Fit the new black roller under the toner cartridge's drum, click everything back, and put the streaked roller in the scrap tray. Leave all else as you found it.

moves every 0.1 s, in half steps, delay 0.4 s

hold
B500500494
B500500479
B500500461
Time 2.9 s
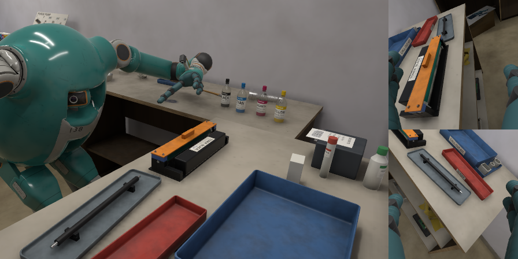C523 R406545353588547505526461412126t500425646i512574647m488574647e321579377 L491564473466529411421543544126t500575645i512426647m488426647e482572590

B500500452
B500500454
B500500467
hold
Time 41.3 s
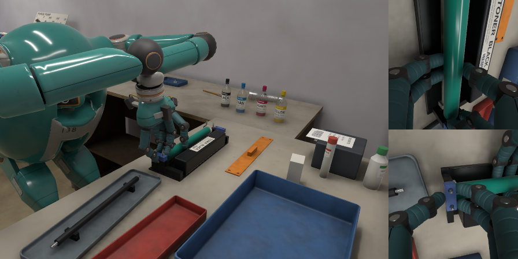C523 R484582406510598516552481583013t500481646i512511647m488511647e415539359 L495587425551580468567440457018t500517645i512483646m488483646e510530503

hold
hold
Rt500535477 L500504500
L500512500
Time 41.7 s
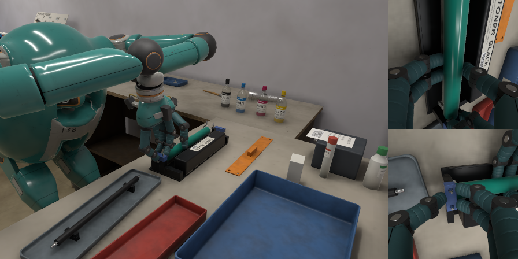C523 R484583405510598516552481583007t500485644i512510646m488510646e415539359 L495587425551580468567440457018t500517645i512483646m488483646e510530503

L498518502
L498524502502500500500
R500504498 L500524502t500474488i500519493
R500500498 Lt500470485i500519493m500518493
R500492498 Lt500467483i500521491m500521491
R498484498 L502520500
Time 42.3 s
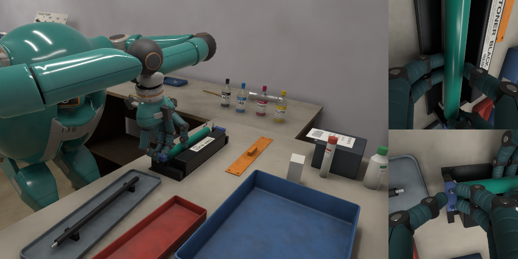C523 R484583405510598516552481583007t500485644i512510646m488510646e414539359 L495587425552579468567439458017t500518645i512484646m488484646e510531502

R500474498
R500474498t500533479i500471483m500470483
R500478498t500528484i500475487m500474486
R500474498t500525487i500477489m500477488
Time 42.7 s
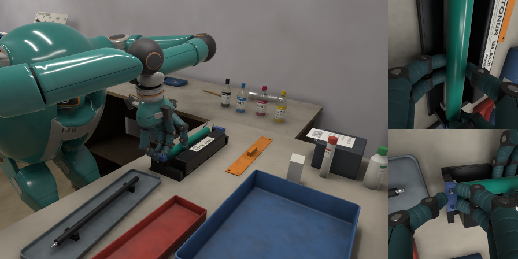C523 R484582405510598516552481583007t500485644i512509646m488510646e415539359 L494588425552579468567439457017t500520645i512486645m488486645e510531502

R502476500 L502512500
L502502500t500467483i500519492m500519492
L502498500
hold
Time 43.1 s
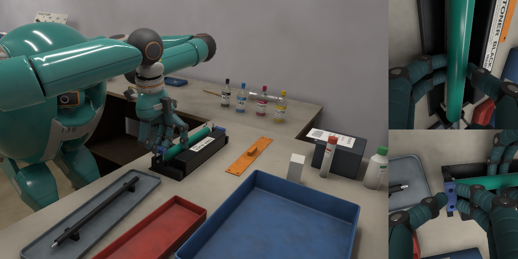C523 R484577405510598516552482584007t500485644i512510646m488510646e415536359 L494588425552580469567439457017t500520646i512487644m488487644e510531502

Lt500470484i500519492m500519492
R500500500 Lt500471485i500518492m500518492
Lt500472486
Li500517493m500517493
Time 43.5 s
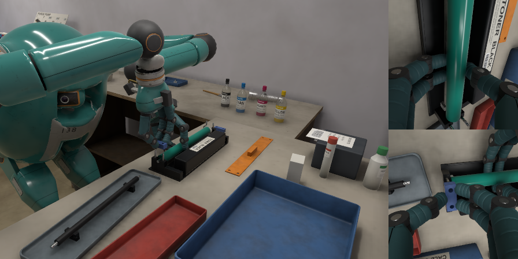C523 R484574405509598516552482583007t500485644i512510646m488510646e415535360 L495588425551580469568440457017t500520646i512486645m488486645e510531502

Rt500524488i500479489m500478489 Lt500474487m500516493
R505500493t500521490i500481491m500481491 Lt500475488i500516494m500516494
R511500485t500518492i500483492m500483492 Lt500475489i500515494m500515494
R519500474t500517493i500485493m500484493 L500498500t500476489
R527500465t500516493m500485493 Lm500514494
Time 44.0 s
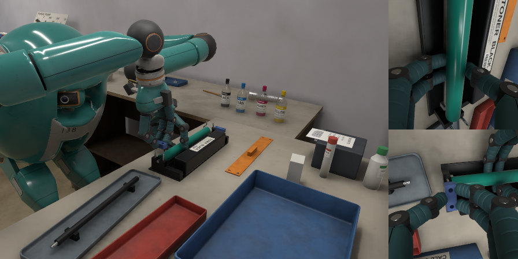C523 R484574405509598516552482584008t500485644i512510646m488510646e415535360 L495588425551580469567440457017t500520646i512486645m488486645e510531502

R532498461t500515493i500487494m500486494 L500492500t500477490
R532498459t500515494 L500482500i500515494
R534498458t500514494i500488495m500487495 L500470500t500478490m500515494e498474502
R534498458 L500462500
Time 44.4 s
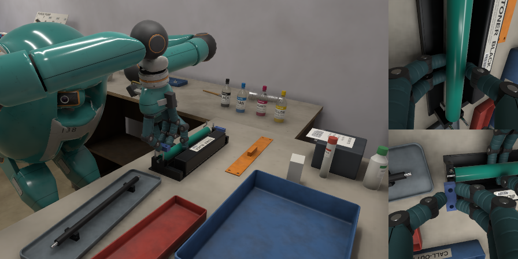C523 R487574401509598516552482583008t500484645i512509646m488510646e416535360 L495588425551580469567440457017t500520646i512486645m488486645e510531502

R530498461m500488495 L505458506
R527500465i500489495 L513454513t500480491m500516494
R520500476 L527452529498498498500
R511500487t500514494 L541458546498498496500
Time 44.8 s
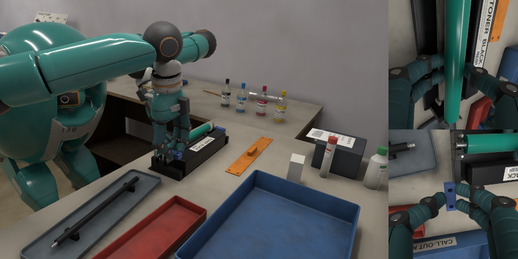C523 R494574392509598516552482584009t500484645i512509646m488509646e419535362 L495583425552580469567440457016t500518645i512485646m488485645e509528503

R508500497498500500500 L556464561497500494500
R509502505 L566468572497500492500
R516508518494500501500 L568470576495500492500
R527516527492498501500 L568470576495500494500
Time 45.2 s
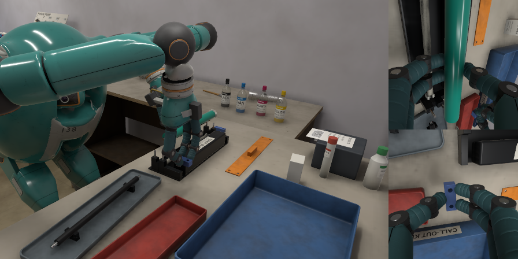C523 R499574385509598516552482584009t500484645i512509646m488509646e422534365 L500572431553579468566438458016t500518645i512485646m488485645e511522512

R533532527492498503500 L568470574497500494500
R532548517 L570470573497498494500
R526558503498500500500 L565474570497498494500
R519558494 L559474562497500494500e471494587
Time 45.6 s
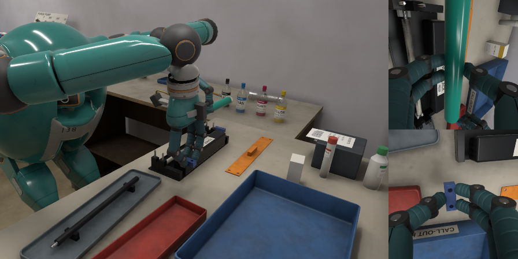C523 R503575389509599512551485584009t500484645i512509646m488509646e426534368 L515566447557575466563434460016t500518645i512485646m488485645e511520536

R511546493 L543480548497500494500t500481492i500517493e474494563
R506536495 L527488531e482496540
R502522498 L514494515
R500512498
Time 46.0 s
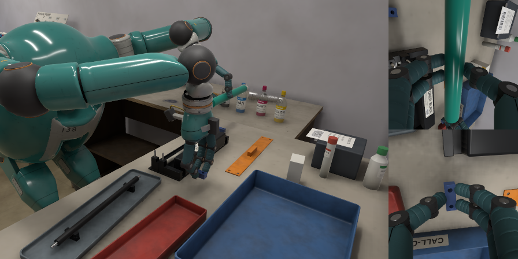C523 R508585390507599510551487585009t500484645i512509646m488509646e431537372 L527560460560572464561431462016t500518645i512485646m488485645e508520552

hold
hold
R500502500t500511496i500491497m500490496
Rt500504499i500497499m500497499
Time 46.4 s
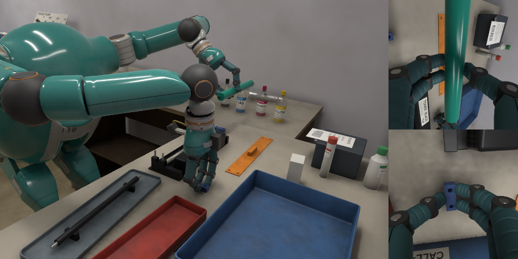C523 R509592390508599510551487585009t500484645i512509646m488509646e431542373 L533558466561571464560429463016t500518645i512485646m488485645e503519562

Rt500499500i500501500m500501500
Rt500498500i500502500m500502500
Rt500496500i500503500m500503500
Ri500502499
hold
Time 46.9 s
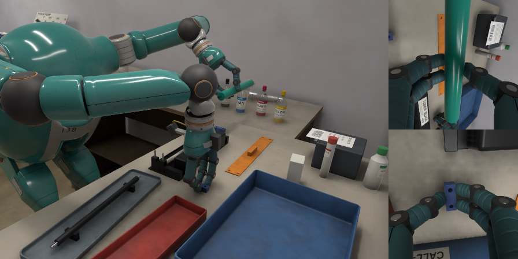C523 R510592390508599510551487585009t500483645i512510647m488510647e431542373 L533558466561570464560429463016t500518645i512485646m488485645e503519562

Rt500497501
Rt500496500
Rt500496501
R500498500t500496501
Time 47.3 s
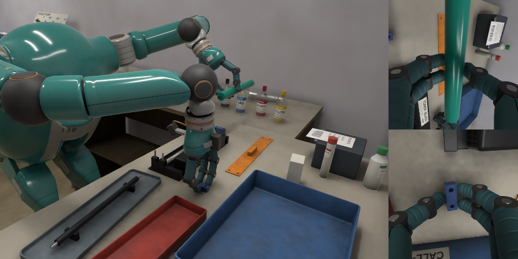C523 R510592390508599510551487585014t500482645i512513647m488513647e431542373 L533558466561570464560429463016t500518645i512485646m488485645e503519562

R500486500 Lt500482493i500518492m500517493
R500472500
R498454504498498500500t500502500i500504500m500504499
R497442510498492498500t500504500
R492438525494482497500m500503500
R488440539490470497500
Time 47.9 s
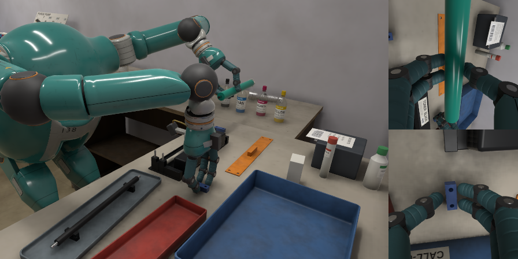C523 R509591390508599510551487585018t500478645i512514646m488514647e431541373 L533558466561571464560429463016t500518645i512485646m488485645e503519562

R484452556485454495500
R481466566481438492500
R479482570477428490500
R477492573477424490500
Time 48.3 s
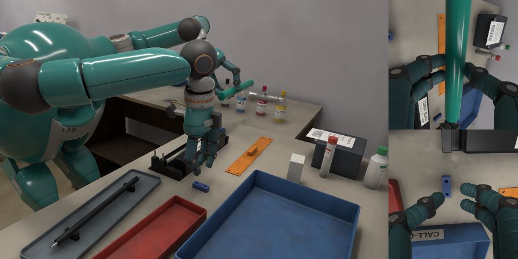C523 R508578393508599507543490590019t500481645i512517646m488517646e432533374 L533558466561570464560429463016t500519646i512485645m488486645e503519562

R477498575475424494500
R479502574474422497500
R479506572472422497500
R479508570472426499500
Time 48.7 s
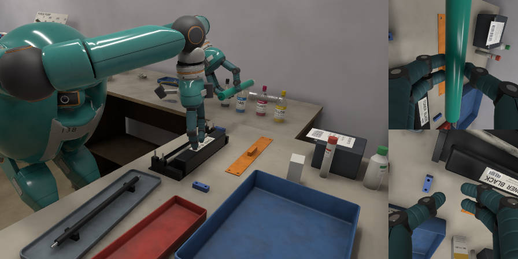C523 R505572405513599499504501600019t500481645i512517646m488517647e432530374 L533558466561570464560429463016t500519646i512485645m488486645e503519562

R479514568476436498500
R480518562480448500500
R485518548486464499500
R491512531492480499500
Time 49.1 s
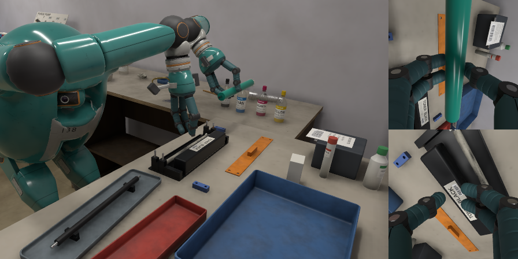C523 R500572421520597489449520583019t500481645i512517646m488517647e434529377 L533558466561571464560429463016t500519646i512485645m488486645e503519562

R495506515498492500500
hold
hold
R502508498t500502500i500498500m500498500
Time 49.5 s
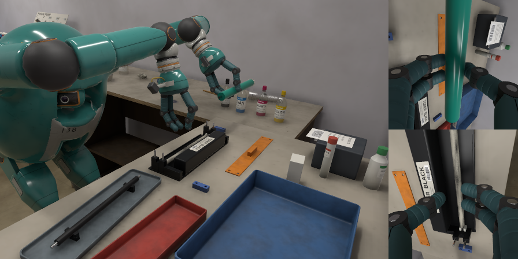C523 R496575434527595483421532553019t500481645i512517646m488517647e438528383 L533558466561570464560429463016t500519646i512485645m488486645e503519562

R506518497t500504499m500496499
R508530495500500502500t500502500m500498500
R509538493502500504500t500505498i500496499m500496498
R511538493t500512495i500491497m500490497
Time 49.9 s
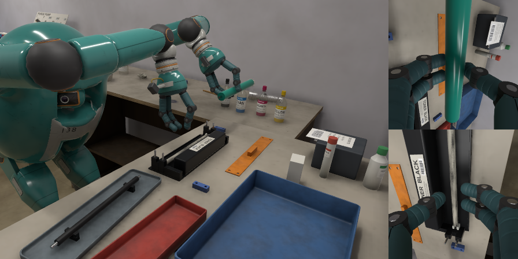C523 R496576436527595483419532550019t500481645i512517646m488517647e439528383 L533558466561570464560429463016t500519646i512485645m488486645e503519562

R509534493502500502500t500502500i500499500m500499500e500512498
R508530495t500495503i500503502m500503502
R508522495
R506520495502500502500i500502501m500503501
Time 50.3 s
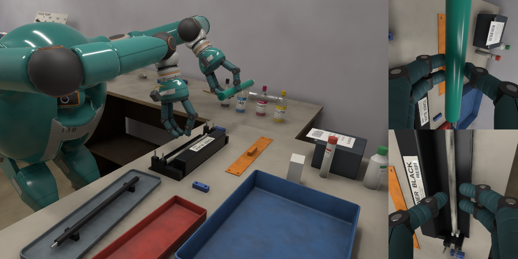C523 R497582435526595483419531550013t500485645i512515646m488514646e439532383 L533558466561570464560429463016t500519646i512485645m488486645e503519562

R506516495
R504512498
R502508500500500502500
hold
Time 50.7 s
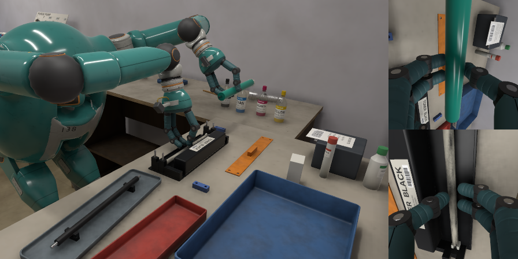C523 R499589433525596484419529550012t500485646i512515647m488514647e439535383 L533558466561571464560429463016t500519646i512485645m488486645e503518562

hold
Ri500502501m500502501
Rt500505500i500497501m500497501
Rt500506500i500496501m500496501
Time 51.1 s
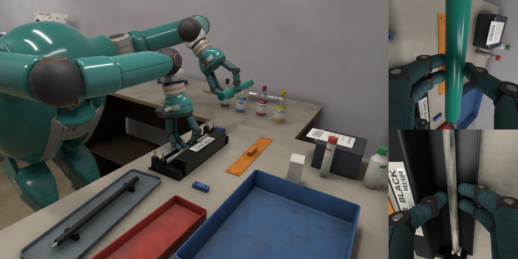C523 R500591433524596485418528550013t500484646i512514646m488514646e439536383 L533558466561570464560429463016t500519646i512485645m488486645e503518562

Rt500504499i500496500m500496500
R500504500i500499500m500499500
Rt500510496i500496498m500496498
R500504500t500516493i500491496m500491496
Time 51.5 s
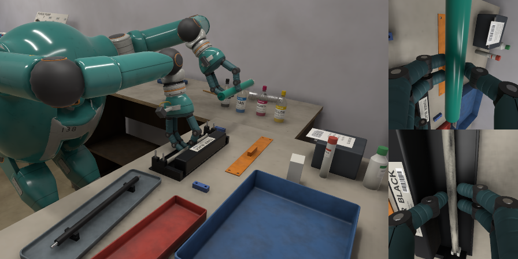C523 R500591433524596485418528551009t500485646i512512646m488512646e439536383 L533558466561570464560429463016t500519646i512485645m488486645e503518562

Rt500520490i500488494m500488494
R498498500500500500500t500519491
R498492500i500488495m500488495
R500480502
R500468502
R498458500 Lt500482493i500518491m500517492
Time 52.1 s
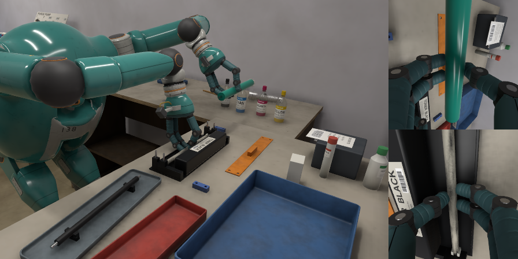C523 R500591433524596485418528551006t500487646i512510646m488510646e439536383 L533558466561570464560429463016t500519646i512485645m488486645e503518562

R497452494
R496446478500500498500
R492448459498502496500
R485460431495502494500
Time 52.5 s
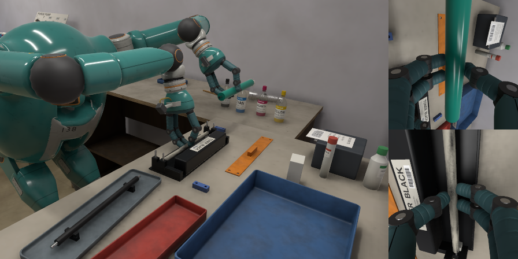C523 R500586433524596485418528550005t500488645i512511646m488511646e439533383 L533558466561570464560429463016t500519646i512485645m488486645e503518562

R478476406495502494500 Li500516493m500515494
R473486390495502492500
R472490382493502491500
R472492380493502491500
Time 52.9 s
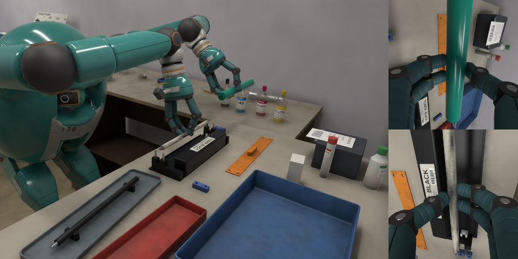C523 R499576428525596484419529551005t500488645i512511646m488511646e436529380 L533558466561570464560429463016t500520646i512486644m488487644e503518562

R474492378495504492500e414498442
R474496378498504498500e417496452
R474500378502502504500
R474504378507502511500t500517492i500487494m500487494
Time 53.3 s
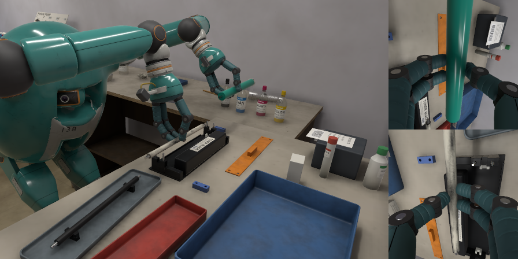C523 R494572406530593480422536550005t500488645i512511646m488511646e422528366 L533558466561570464560429463016t500520646i512486644m488487644e503518562

R476506378510504515500
R476508378510504517500
R476508382510502515500
R479512394509502513500
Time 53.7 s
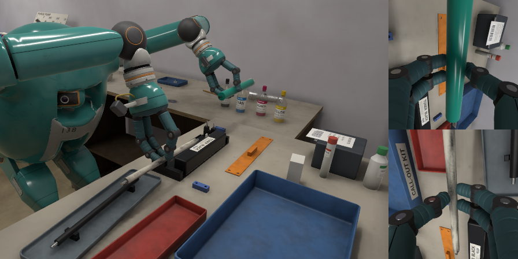C523 R488572376531593479423537552005t500488645i512511646m488511646e402528354 L533558466561570464560429463016t500520646i512486644m488487644e503519562

R481514409507502511500
R488514437
R492510463500500504500
R496506484500500502500
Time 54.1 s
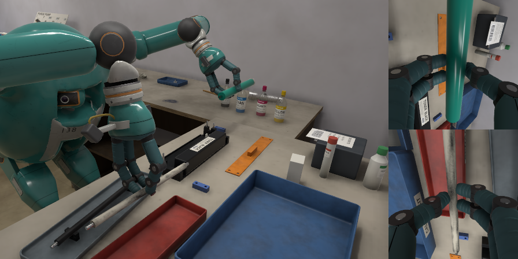C523 R483573353520597486421525556005t500488645i512511646m488511646e398529352 L533558466561570464560429463016t500520646i512486644m488487644e503519562

R500502496
hold
hold
R506504503500500502500
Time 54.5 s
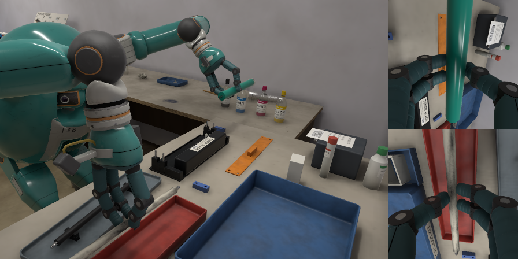C523 R480576338514598489420518557005t500488645i512511646m488511646e398531352 L533558466561570464560429463016t500520646i512486644m488487644e503519562

R515512507503498506500
R521524508505498510500
R523534508507498511500
R517542506507498511500
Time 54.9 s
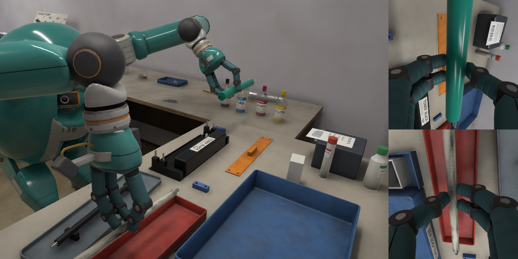C523 R480577338514598490420518557005t500488645i512511646m488511646e398531352 L533558466561570464560429463016t500520646i512486644m488487644e503519562

R508542503507498507500
R502536500505500506500
R500528498
R500522500500500502500
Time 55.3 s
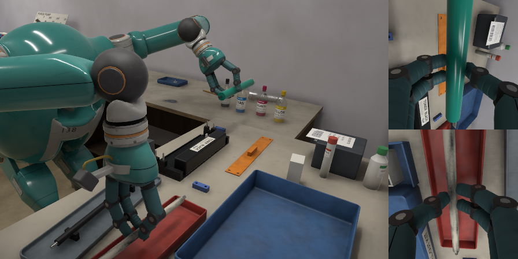C523 R484583339507600494418509557005t500488645i512511646m488511646e405533355 L533558466561571464560429463016t500520646i512486644m488487644e503519562

R500514500
hold
hold
hold
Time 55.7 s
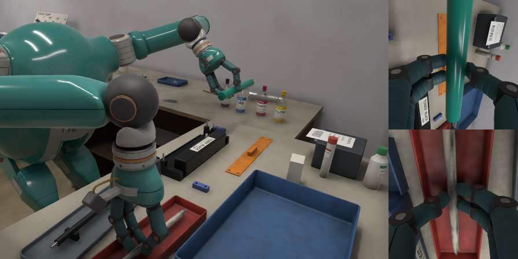C523 R484590340503600497418504557005t500488645i512511646m488511646e409537356 L533558466561570464560429463016t500520646i512486644m488487644e503519562

R500500500t500508497i500493497m500493497
Rt500499500i500499500m500499500
Rt500499500i500501500m500501500
Rt500498500i500503500m500503500
Rt500498499i500504500m500504500
hold
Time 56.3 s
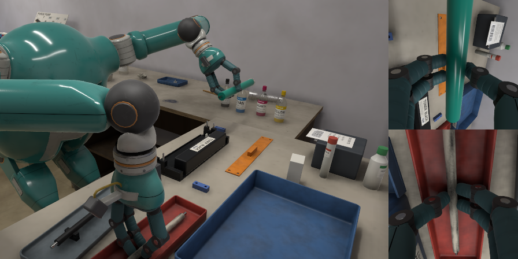C523 R484591340503600497418504557006t500488646i512511646m488511646e409538356 L533558466561570464560429463016t500520646i512486644m488487644e503519562

hold
Rm500502500
R500494500i500501500
R500486500m500501500
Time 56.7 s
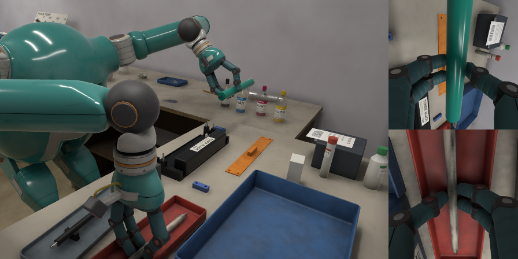C523 R484591340503600497418504557011t500485646i512513646m488513646e409538356 L533558466561570464560429463016t500520646i512486644m488487644e503519562

R500472500
R496458502
R487446511500498498500e481468494
R476442523498496496500
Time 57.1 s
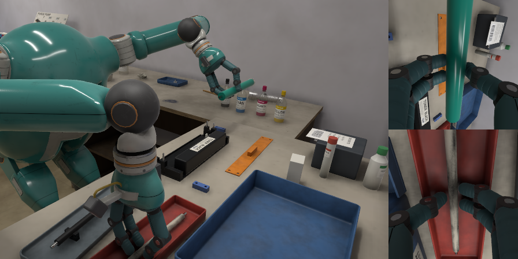C523 R484590340503600497418504557015t500483645i512515647m488515646e409537356 L533558466561570464560429463016t500520646i512486644m488487644e503519562

R459448536495494492500
R445458552493492487500
R430476561492490483500i500501500
R424490568490488479500
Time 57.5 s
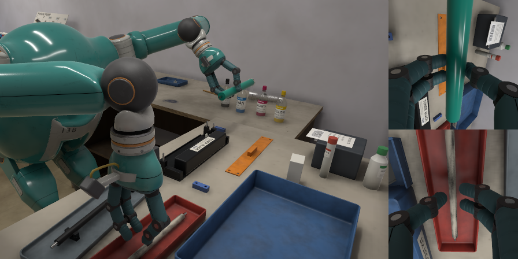C523 R483581341504600496417506556015t500483645i512515647m488516646e405531355 L533558466561571464560429463016t500520646i512486644m488487644e504520562

R423504572490488479500
R428512568490490483500
R439516556495492486500
R458516538497494492500
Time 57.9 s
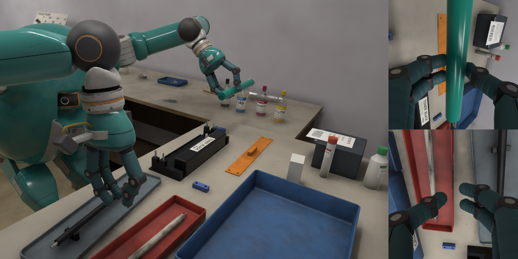C523 R472573351513599491415516551015t500483645i512515647m488516646e391528350 L533558466561570464560429463016t500520646i512486644m488487644e503520562

R476510523
R491506509500498500500
R498502502
hold
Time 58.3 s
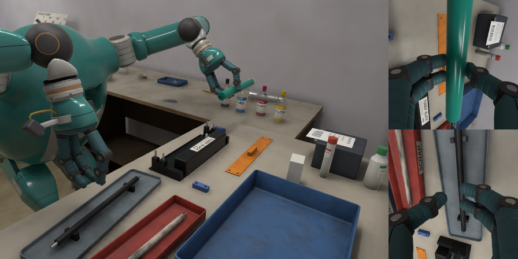C523 R457575364528595486415531543015t500483645i512516647m488516646e370526349 L533558466561570464560429463016t500520646i512486644m488487644e503520562

hold
R504506500t500498500i500501500m500501500
R510514499
R516524496m500501500
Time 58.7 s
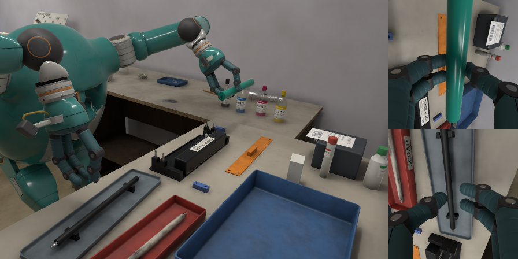C523 R454576367529594485415533541015t500483645i512516647m488516646e367526349 L533558466561570464560429463016t500520646i512486644m488487644e504520562

R519532494
R519534494500498498500
R518530496
R512526497
R508522497500500500500
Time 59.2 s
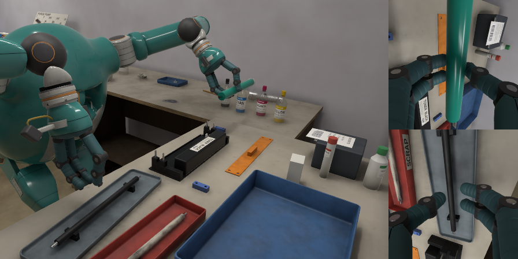C523 R456579367529595485415533541018t500482645i512517647m488516646e369527349 L533558466561570464560429463016t500520646i512486644m488487644e504520562

R506520497
R506518497
R504514498
R504510498
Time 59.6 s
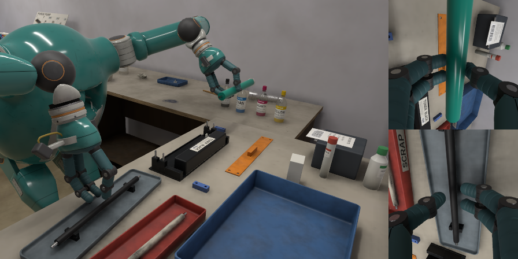C523 R460586366530594486415533540018t500482645i512517647m488517646e372530348 L533558466561570464560429463016t500520646i512486644m488487644e504520562

hold
Lt500480492
hold
hold
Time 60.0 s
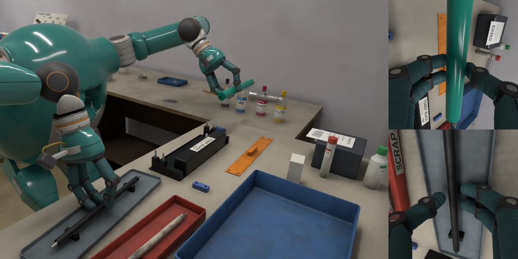C523 R461590366530594486415533540018t500482645i512517647m488517646e373532348 L533558466561570464560429463016t500520646i512486644m488487644e504520562

Rt500504500i500495500m500495500
hold
Rt500504500i500495500
Rt500504500i500495500m500495500
Rt500499500i500495500m500495500
Rt500503499i500498499m500498499
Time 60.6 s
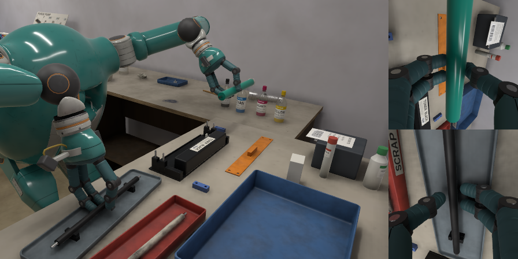C523 R461590365530594486415533540014t500483645i512515647m488515647e373532348 L533558466561570464560429463016t500520646i512486644m488487644e504520562

Rt500510496i500494497m500494497
R500500500t500517493i500490495m500490495
R500498500t500517492i500488495m500488495
R500494500i500487494
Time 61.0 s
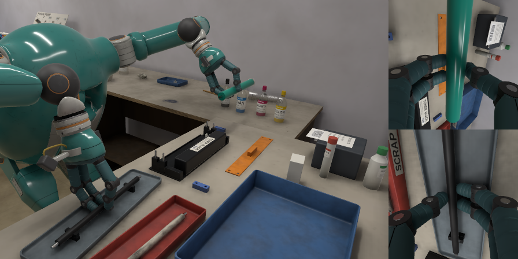C523 R461590365530594486415533540009t500484646i512511647m488511647e373532348 L533558466561570464560429463016t500520646i512486644m488487644e504520562

R500482502m500487495
R503470506
R508456515500500498500
R515444529498502496500
